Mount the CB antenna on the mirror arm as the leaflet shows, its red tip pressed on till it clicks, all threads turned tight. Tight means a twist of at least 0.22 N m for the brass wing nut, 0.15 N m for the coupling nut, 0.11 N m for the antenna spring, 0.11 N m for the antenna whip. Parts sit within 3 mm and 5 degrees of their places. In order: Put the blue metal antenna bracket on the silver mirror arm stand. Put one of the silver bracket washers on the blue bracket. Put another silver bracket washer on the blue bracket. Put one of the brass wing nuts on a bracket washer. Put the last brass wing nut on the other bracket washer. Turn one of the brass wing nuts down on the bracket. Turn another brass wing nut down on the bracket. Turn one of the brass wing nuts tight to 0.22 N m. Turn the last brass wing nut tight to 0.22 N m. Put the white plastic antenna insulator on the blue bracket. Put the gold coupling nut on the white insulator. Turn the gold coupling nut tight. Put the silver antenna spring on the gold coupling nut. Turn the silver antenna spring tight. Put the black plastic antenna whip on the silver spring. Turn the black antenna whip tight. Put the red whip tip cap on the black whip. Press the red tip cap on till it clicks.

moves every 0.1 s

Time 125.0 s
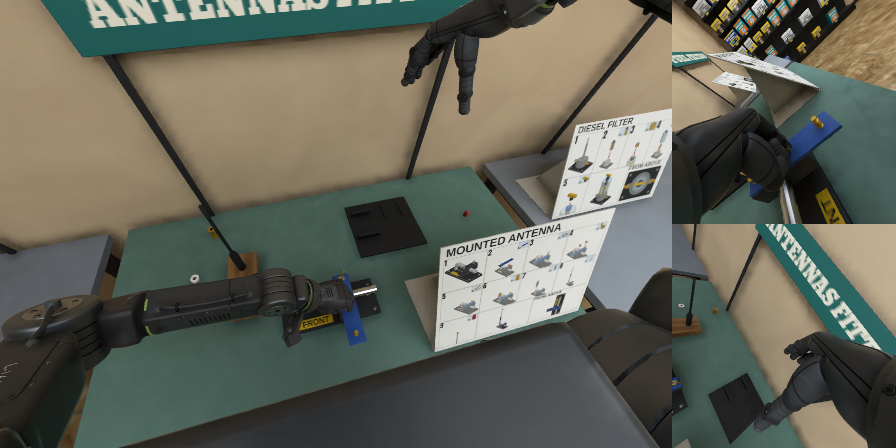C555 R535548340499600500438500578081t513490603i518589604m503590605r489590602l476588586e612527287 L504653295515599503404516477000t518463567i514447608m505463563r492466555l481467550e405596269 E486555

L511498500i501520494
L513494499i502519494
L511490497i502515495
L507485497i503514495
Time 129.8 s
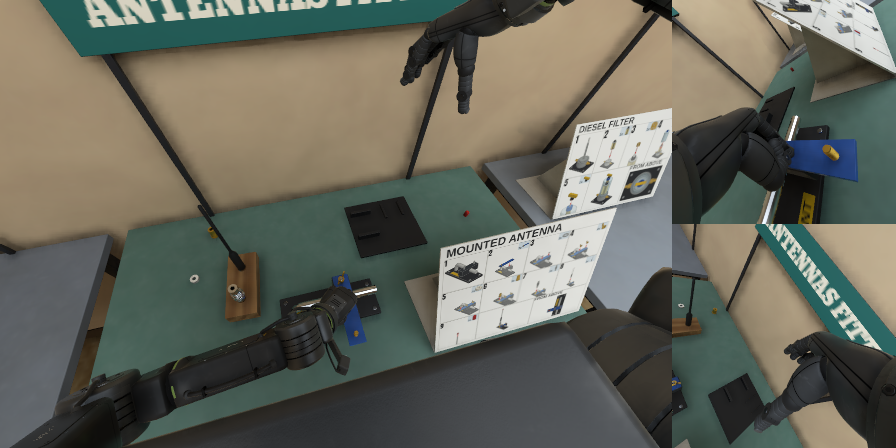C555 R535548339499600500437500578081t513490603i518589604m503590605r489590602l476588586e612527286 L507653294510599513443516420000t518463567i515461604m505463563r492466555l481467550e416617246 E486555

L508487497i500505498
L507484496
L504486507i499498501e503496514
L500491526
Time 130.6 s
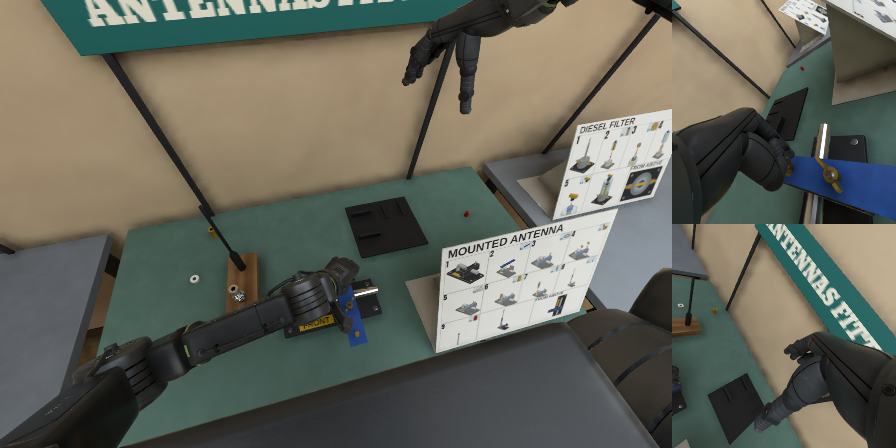C555 R536548339499600499438500578081t513490603i518589604m503590605r489590602l476588586e613527285 L508648311509599513443516420000t518463567i515461604m505463563r492466555l481467550e420614256 E486555

L498503512
L499506502
L499511499
L499513498
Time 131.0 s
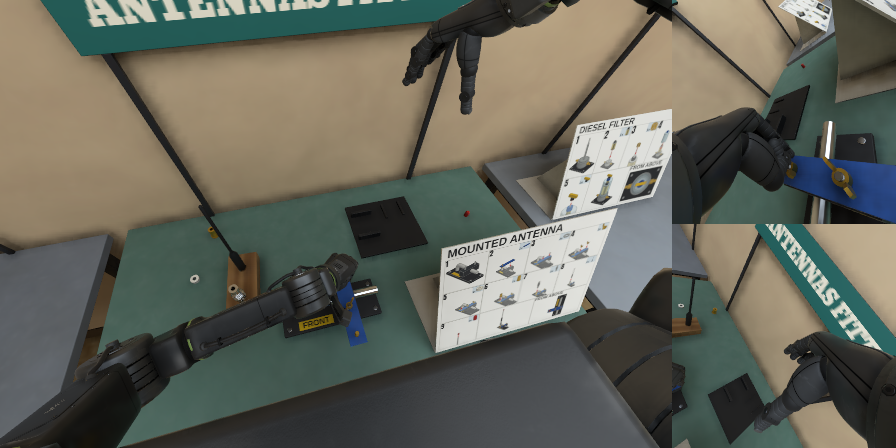C555 R536548339499600500438500578081t513490603i518589604m503590605r489590602l476588586e613527286 L508651313509599513443516420000t518463567i515461604m505463563r492466555l481467550e421613258 E486555

L499512499
L499508499
L498503496
L494500492
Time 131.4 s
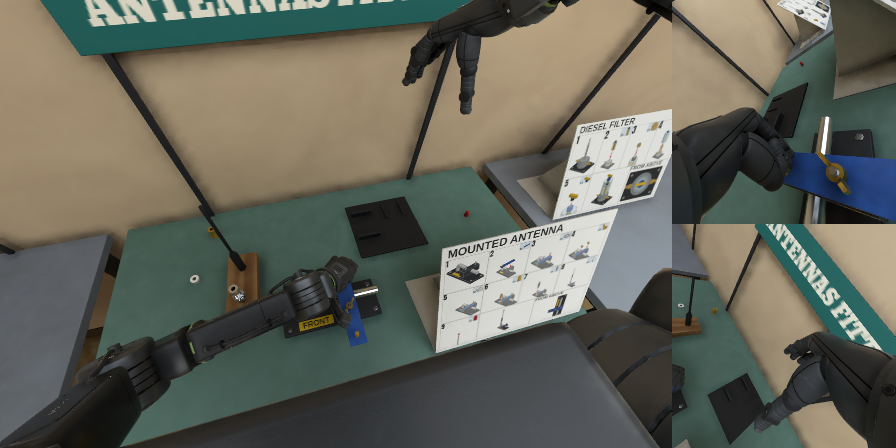C555 R536548339499600500438500578081t513490603i518589604m503590605r489590602l476588586e613527285 L507653312509599513443516420000t518463567i515461604m505463563r492466555l481467550e421614257 E486555

L489498490
L486498492
L484499497
L482500502e485492500
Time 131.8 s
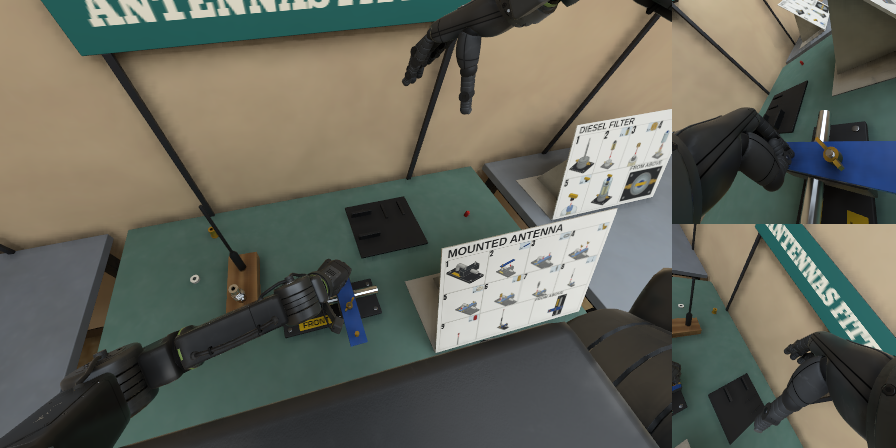C555 R536548339499600500438500578081t513490603i518589604m503590605r489590602l476588586e613527286 L504653310509599513443516420000t518463567i515460604m505463563r492466555l481467550e417614255 E486555

L484500504
L485500505i500499500
hold
hold
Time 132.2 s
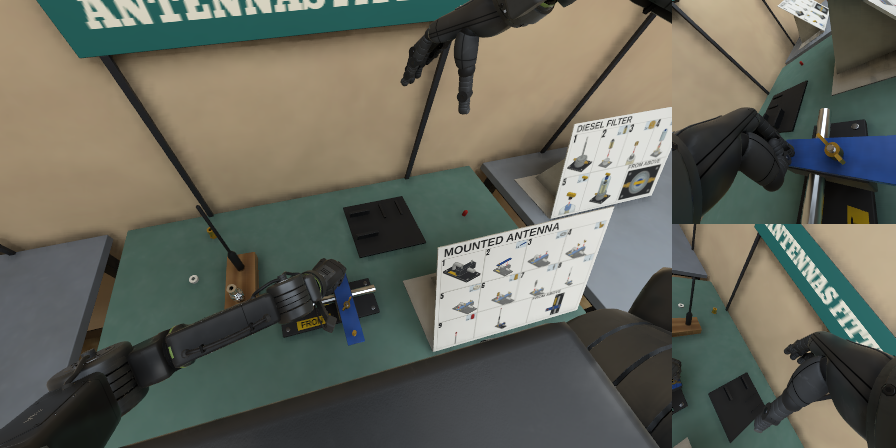C555 R535548340499600500438500578081t513490603i518589604m503590605r489590602l476588586e610527287 L500653311510599512442516420000t518463567i515459605m505463563r492466555l481467550e412612255 E486555

Li499499500
Li498499500
hold
L492500505
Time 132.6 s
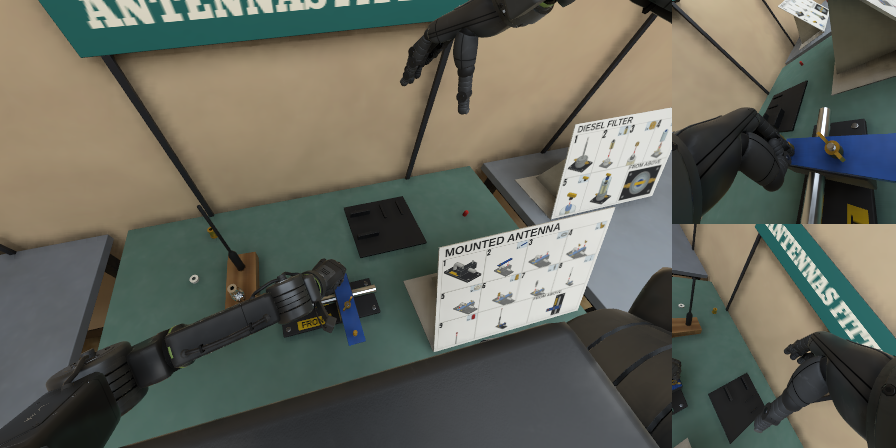C555 R535548339499600500437500578081t513490603i518589604m503590605r489590602l476588586e611527287 L500653311510599512442516420000t518463567i515458605m505463563r492466555l481467550e412612255 E486555

L498499503i498500500
L504497501i498501500
L507494499
L509489498i499501499
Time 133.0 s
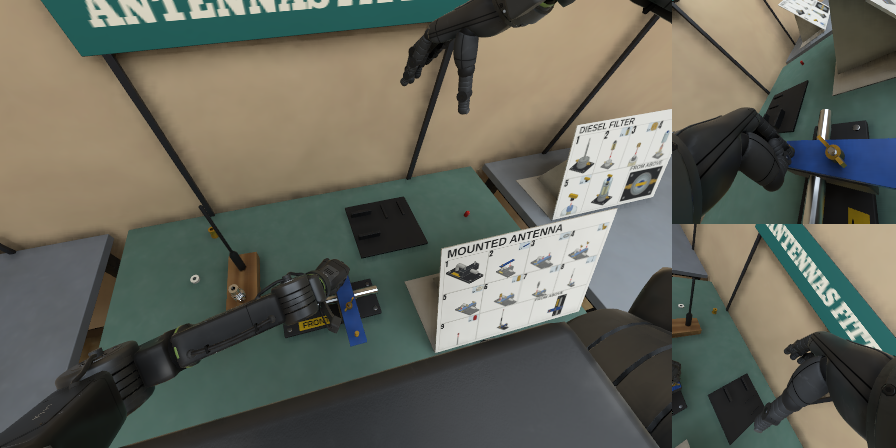C555 R535548339499600500437500578081t513490603i518589604m503590605r489590602l476588586e612527286 L503652311509599513443516420000t518463567i514460604m505463563r492466555l481467550e416613255 E486555

L508485496i499501499
L506484496i499502499
L503488497i500502500
Li500501500
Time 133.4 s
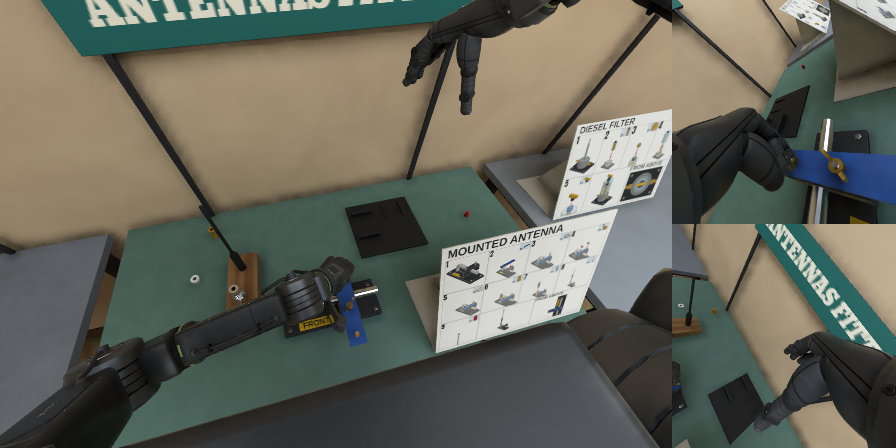C555 R536548339499600500438500578081t513490603i518589604m503590605r489590602l476588586e613527286 L505648310509599513443516420000t518463567i515461604m505463563r492466555l481467550e418613256 E486555

hold
Li500498501
hold
hold
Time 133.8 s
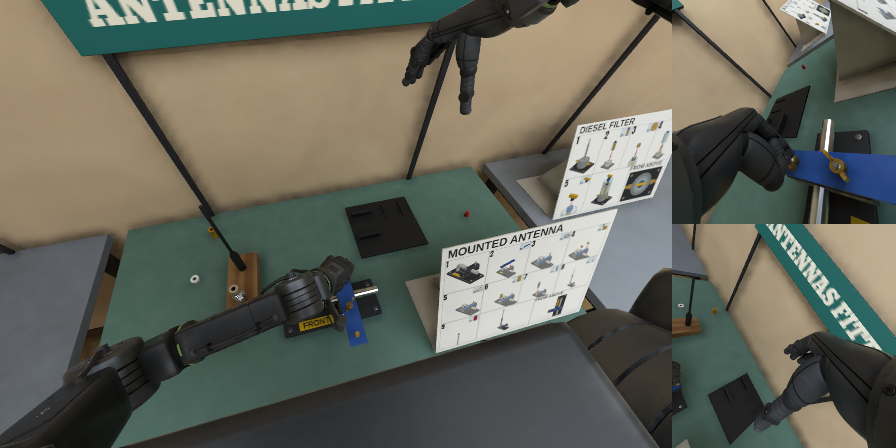C555 R536548339499600500438500578081t513490603i518589604m503590605r489590602l476588586e613527285 L505648310509599513443516420000t518463567i515460605m505463563r492466555l481467550e418613256 E486555

L500491498
L500483498
L500484499
L499490499
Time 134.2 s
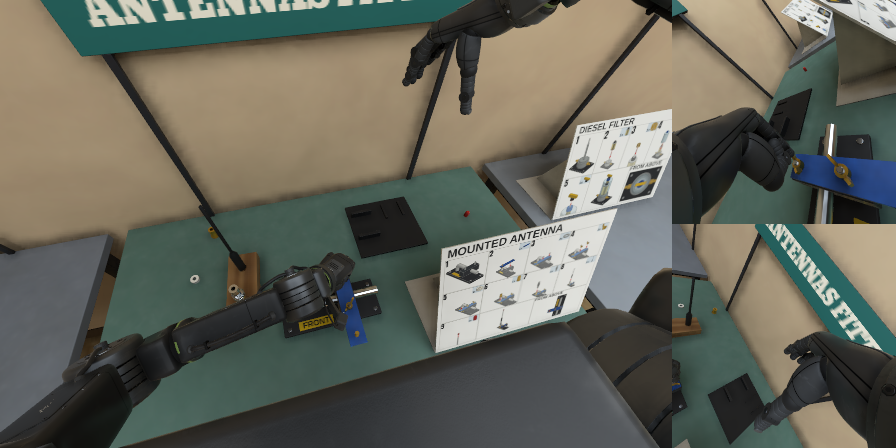C555 R536548339499600500438500578081t513490603i518589604m503590605r489590602l476588586e613527286 L505644310509599513443516420000t518463567i515459605m505463563r492466555l481467550e418612258 E486555

hold
hold
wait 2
Lt499500507i499493502m500500503
Lt498507525i500478504m499497518
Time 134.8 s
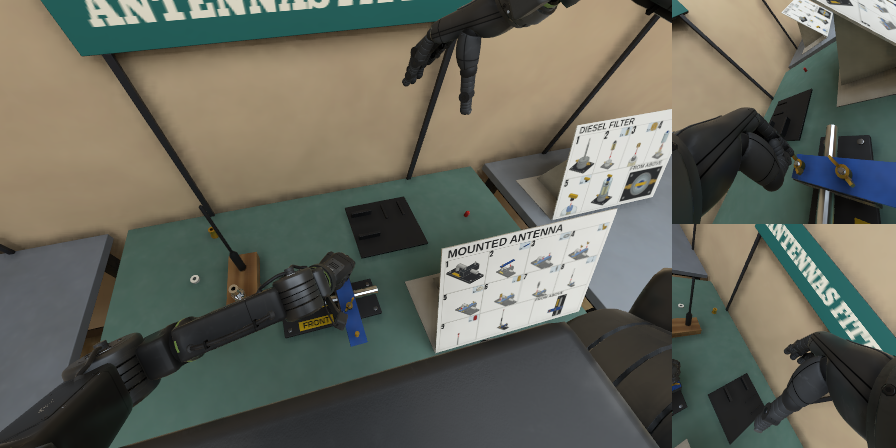C555 R536548339499600500438500578081t513490603i518589604m503590605r489590602l476588586e613527285 L505643310509599513443516420000t518463571i514456606m505463564r492466555l481467550e418612258 E486555

Lt496528536i501461502m499479536
Lt496543529i503463499m500459537l501500500
Lt497540514i505472497m501451525
Lt499525501i504484496m501469508
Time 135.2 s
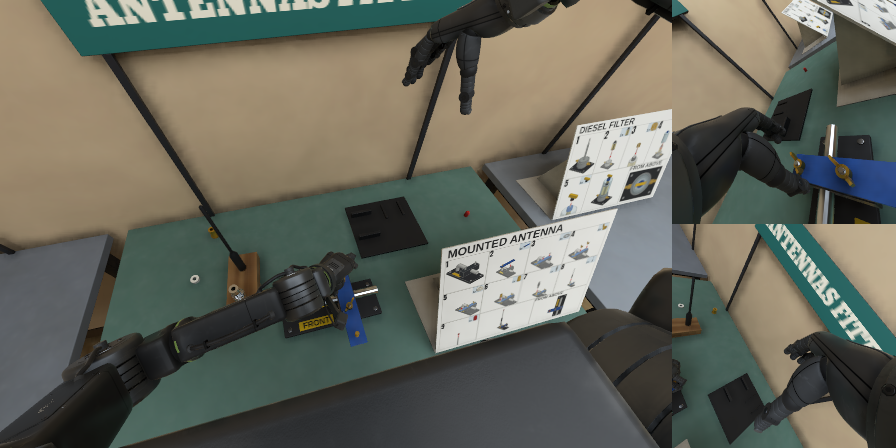C555 R536548339499600500438500578081t513490603i518589604m503590605r489590602l476588586e613527285 L505643310509599513443516420072t513504605i518416606m505421606r492466555l482467550e418612258 E486555

Lt499511498i503492498m501482501
hold
hold
hold
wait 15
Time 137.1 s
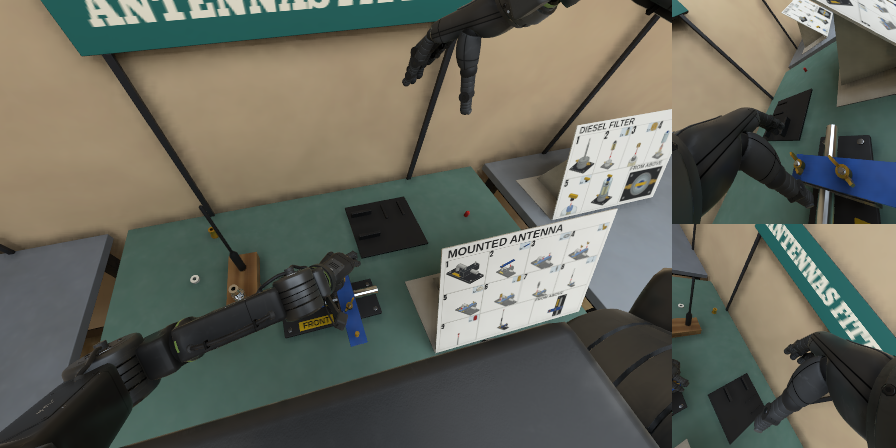C555 R536548339499600500438500578081t513490603i518589604m503590605r489590602l476588586e613527285 L505643310509599513443516420081t513510603i520411604m505411606r492466555l482467550e418612258 E486555

L479497499500501500500t500494501i500505501m500502500
L458495498499502500500t500488501i500511501m500507500e461482492
L439493498499502501500t500485501i500514501m500511500
L431493497498503501500t500488500i500512500m500511500
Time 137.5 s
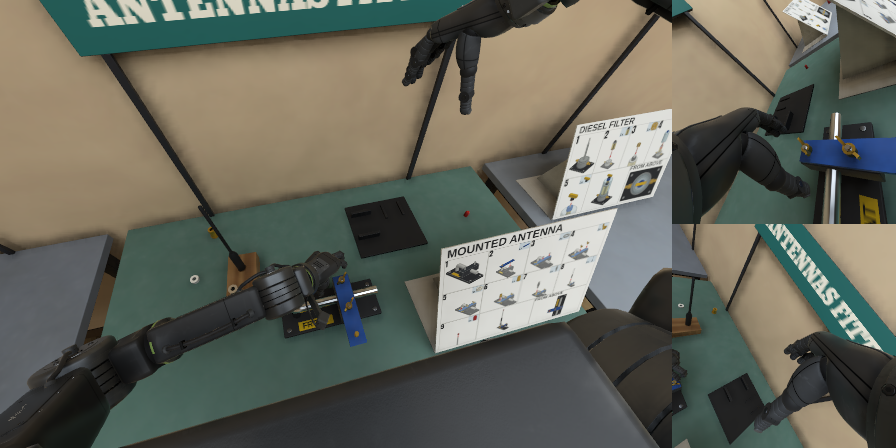C555 R536548339499600500437500578081t513490603i518589604m503590605r489590602l476588586e612527285 L495642310509599512441515420068t513500605i520421605m505417606r492466555l482467550e408608255 E486555

L429493498498503501500t500489500i500511500m500511500
L429493498498503502500t500494500i500511500m500511500
L429493498498503502500t500493500i500505500m500512500
L429493498497503502500i500504500m500505500
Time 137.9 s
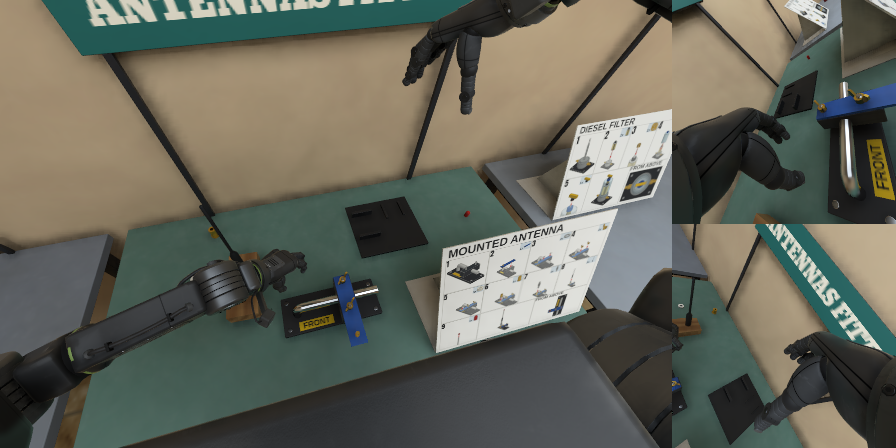C555 R536548339499600500438500578081t513490603i518589604m503590605r489590602l476588586e613527285 L473640309507599510438512422045t513490605i520434605m505431606r492466555l482467550e391596247 E486555

L429494499497503502500t500501500i500501500m500502500
L429495499497503502500t500496499i500504499m500502499l500500499
L429497501498504502500t500499500i500501500l501500500
L429498502498504502500t500495500i500502500m500503500
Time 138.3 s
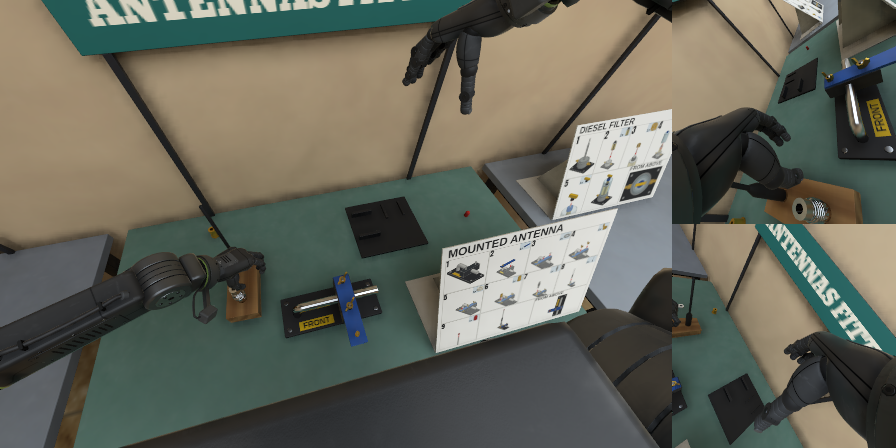C555 R536548339499600500437500578081t513490603i518589604m503590605r489590602l476588586e613527285 L449639309505600507435509425038t513486604i520436605m505434605r492466555l482467550e379581238 E486555

L429502505498503502500t501489499i500505500m500506499r500500498l500500498
L430505507497503502500t500501500i500499500m500500501r500500501l499500500
L432511511498503502500t500503500i500498500m500499500r500500501l500500501
L435517514498503502500r500500501l500500501
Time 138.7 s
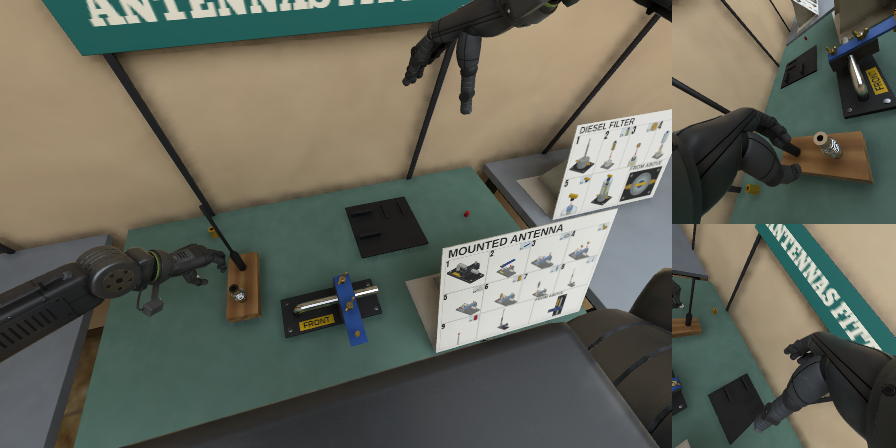C555 R536548339499600500438500578081t513490603i518589604m503590605r489590602l476588586e613527286 L426640312503600504432505427034t513483604i520437605m505436605r492466556l482467550e375572233 E486555

L440525520498503502500
L446533524498503502500e508514521
L453541525498504502500
L459547524
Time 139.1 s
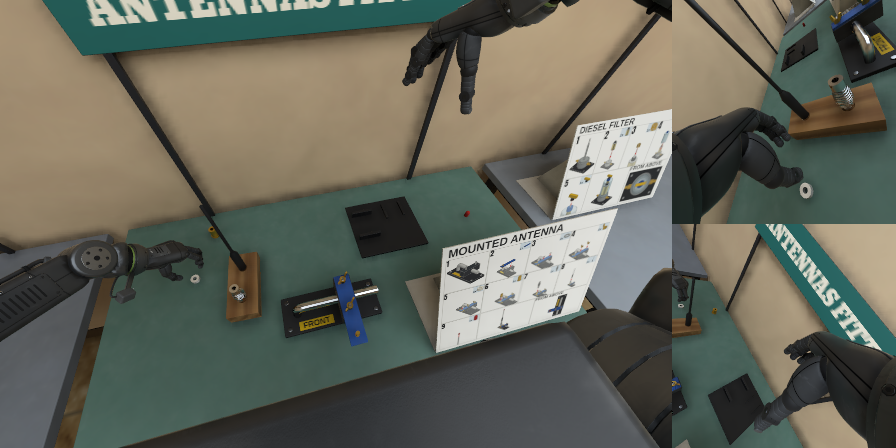C555 R536548339499600500438500578081t513490603i518589604m503590605r489590602l476588586e613527286 L407650319502600501429502429038t513486604i520435605m505435605r492466556l482467550e377575238 E486555

L471550518499503502500
L482549511
L493535504
L498519501
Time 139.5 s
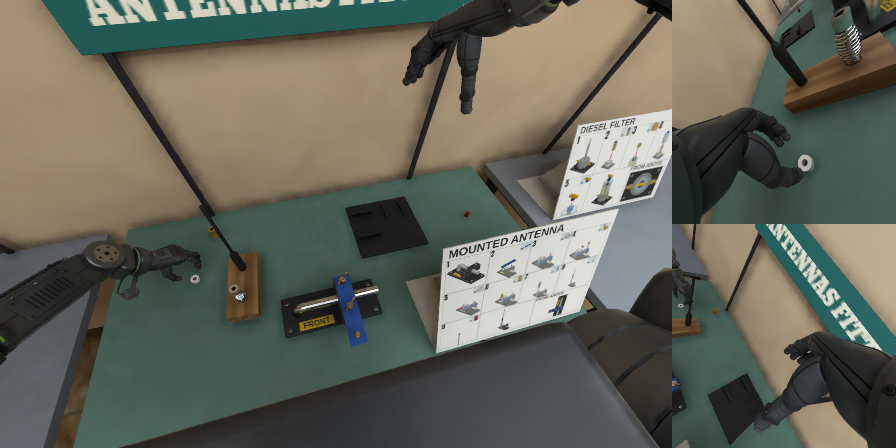C555 R536548339499600500438500578081t513490603i518589604m503590605r489590602l476588586e613527285 L399665324501600500427501431038t513486604i520435605m505435605r492466556l482467550e383585245 E486555

L501507499
hold
hold
hold
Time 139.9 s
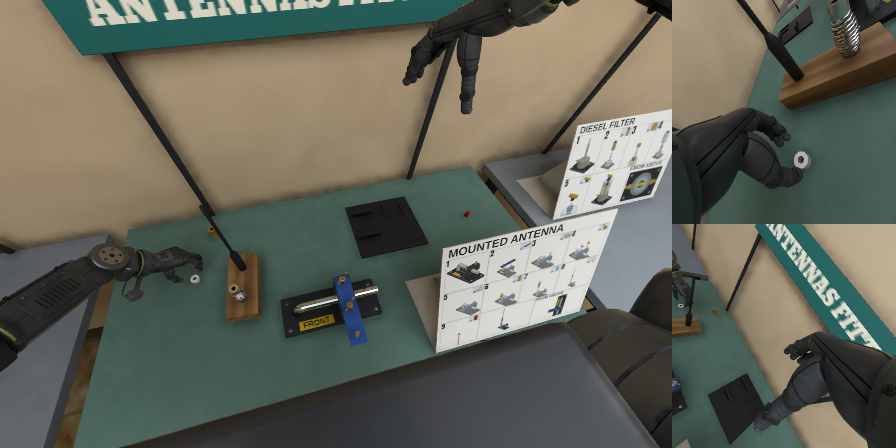C555 R536548339499600500438500578081t513490603i518589604m503590605r489590602l476588586e613527285 L399667324500600500427500431038t513486604i520435605m505435605r492466556l482467550e384586246 E486555

hold
hold
L501499500
hold
hold
L501499499
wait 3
L500506498
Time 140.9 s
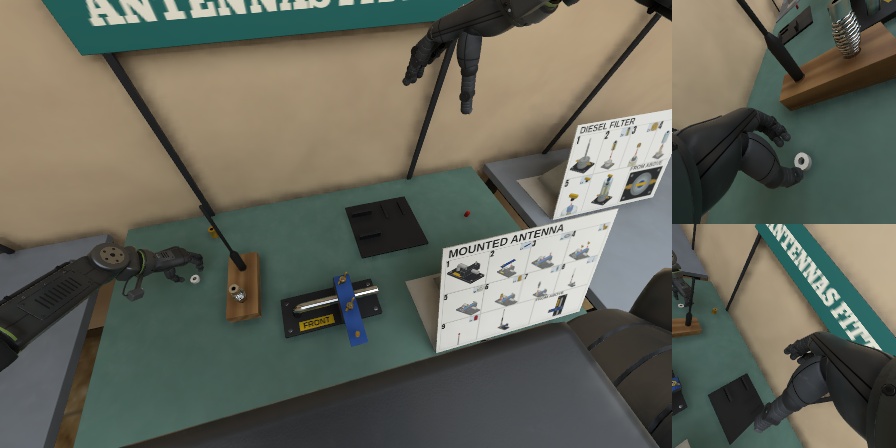C555 R536548339499600500438500578081t513490603i518589604m503590605r489590602l476588586e613527285 L399667324500600500427500431038t513486604i520435605m505435605r492466556l482467550e384586246 E486555

L500513498500500501500
L500518498
L500518498
L500515499
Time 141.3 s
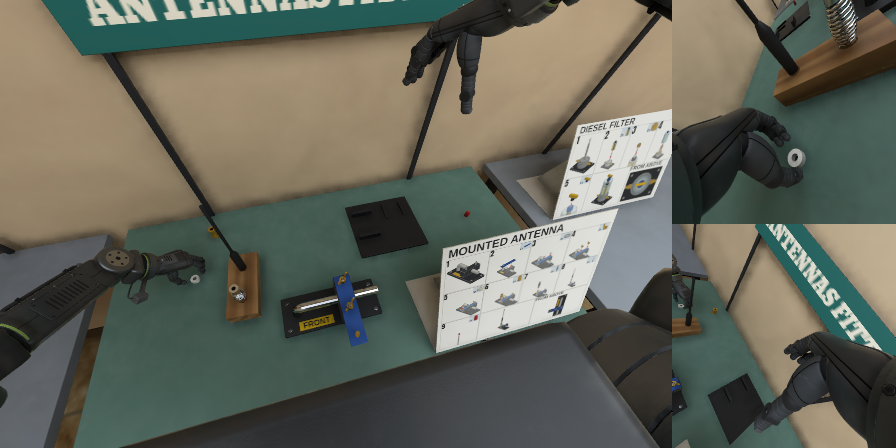C555 R536548339499600500438500578081t513490603i518589604m503590605r489590602l476588586e613527285 L399672324500600500427500431038t513486604i520435605m505435605r492466556l482467550e386589247 E486555

L500510499
L500505499
hold
hold
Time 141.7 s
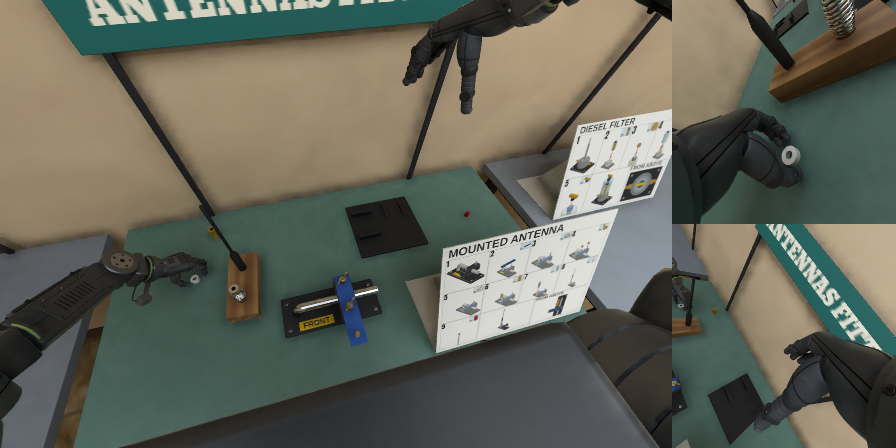C555 R536548339499600500438500578081t513490603i518589604m503590605r489590602l476588586e613527285 L399675324500600500427500431038t513486604i520435605m505435605r492466556l482467550e388591248 E486555

L500500499
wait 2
Lt500495500i500505500m500505500
hold
Lt500495500
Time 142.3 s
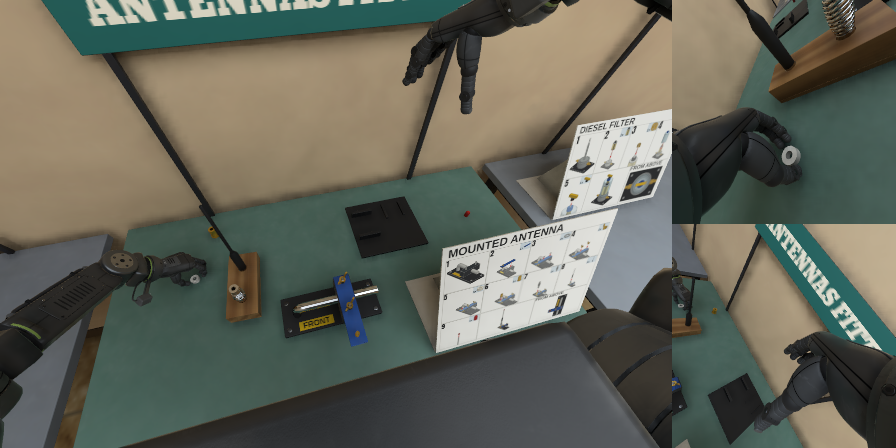C555 R536548339499600500438500578081t513490603i518589604m503590605r489590602l476588586e613527285 L399675324500600500427500431031t513482604i520439605m505440605r492466556l482467550e388591248 E486555

Lt500496500i500505500m500505500
Lt500496500i500505500m500505500
Li500505500
Lt500496500i500505500m500505500
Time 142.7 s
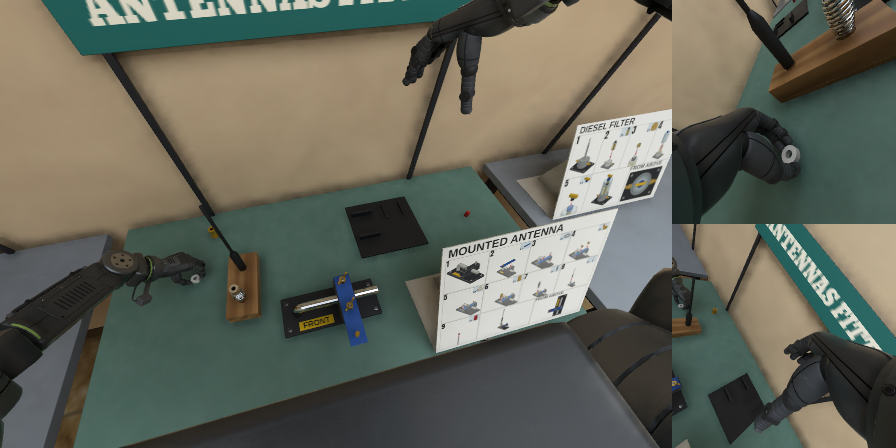C555 R536548339499600500438500578081t513490603i518589604m503590605r489590602l476588586e613527285 L399675324500600500427500431022t513479604i520443605m505445605r492466556l482467550e388591248 E486555

Lt500496500i500505500m500505500
Lt500496500i500505500
Lt500501500i500506500m500501500
Lt500497499i500502499m500501499
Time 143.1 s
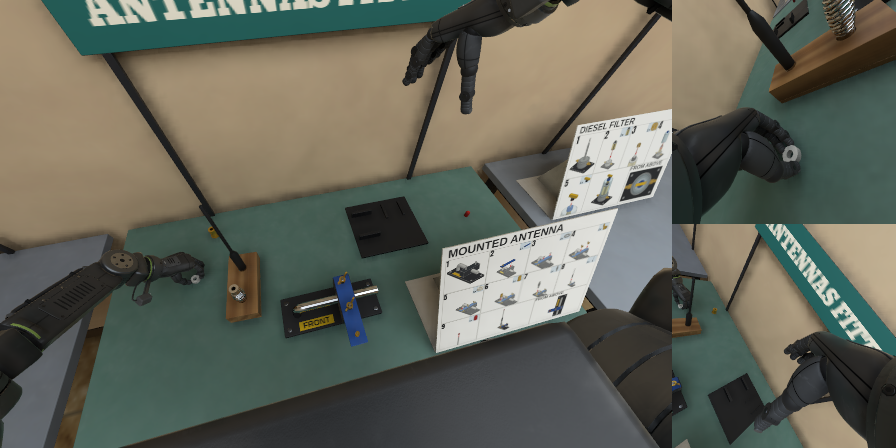C555 R536548339499600500438500578081t513490603i518589604m503590605r489590602l476588586e613527285 L399675324500600500427500431019t513478605i520447606m505447605r492466556l482467550e388591248 E486555

Lt500492498i499503499m500503499r500500499l501500499
Lt501488497i499503498m500504498r500500497l501500498
Lt501490498i499504499
Li499505499m500505499l501500498
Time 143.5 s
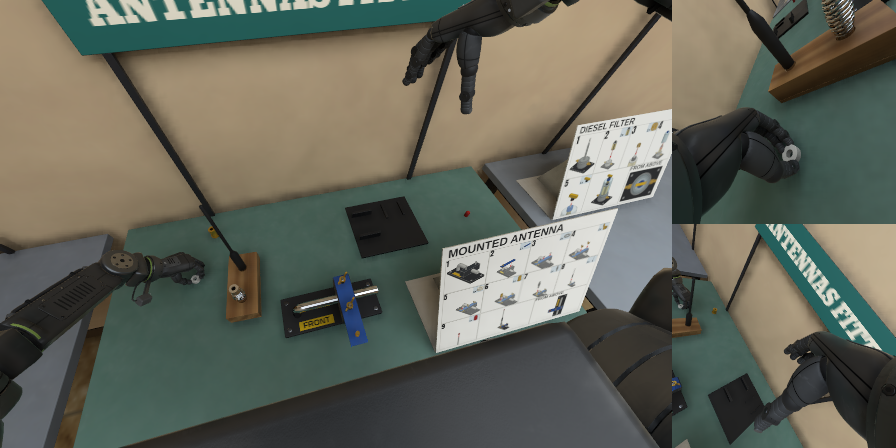C555 R536548339499600500438500578081t513490603i518589604m503590605r489590602l476588586e613527286 L399675324500600500427500431017t513476604i520446605m506448605r492466553l482467548e388591248 E486555

Lr500500498l501500498
Lr500500498
Lm499504498r500500498l500500498
hold
